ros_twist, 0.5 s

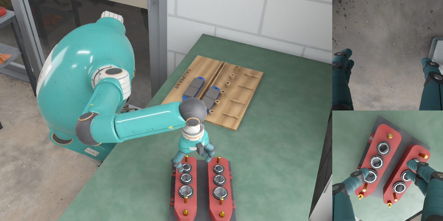R 336 -586 974, 8 11 -99, 92 37 11, 71, tips 0 -45 146, 12 43 147, -12 43 147. L 85 354 217, 0 1 -100, 0 -100 -1, 126, tips 0 75 145, 12 -74 147, -12 -74 147. Base. Camera 191 -1252 1812, 7 73 -68, 100 -10 0

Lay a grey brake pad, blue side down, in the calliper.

right_twist: {linear: {x: 0.099, y: 0.276, z: 0.014}, angular: {x: -0.06, y: -0.07, z: 1.48}}
right_gripper: {position: 0.072}
right_thumb: {thumb_x: 0.000, thumb_y: 0.000, thumb_z: 0.000}
right_index: {index_x: 0.000, index_y: 0.000, index_z: 0.000}
right_middle: {middle_x: 0.000, middle_y: 0.000, middle_z: 0.000}
left_twist: {linear: {x: 0.000, y: 0.000, z: 0.000}, angular: {x: 0.00, y: 0.00, z: 0.00}}
left_gripper: {position: 0.126}
left_thumb: {thumb_x: 0.000, thumb_y: 0.000, thumb_z: 0.000}
left_index: {index_x: 0.000, index_y: 0.000, index_z: 0.000}
left_middle: {middle_x: 0.000, middle_y: 0.000, middle_z: 0.000}
cmd_vel: {linear: {x: 0.000, y: 0.000}, angular: {z: 0.000}}
